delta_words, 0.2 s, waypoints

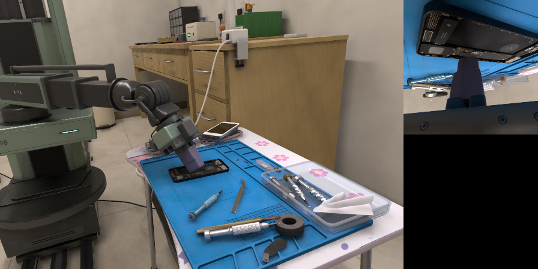R -35 269 568, 47 83 -31, 55 0 84, 0. Camera 303, -2 33 94, 100 7 0

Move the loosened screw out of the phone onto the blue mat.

R down 2
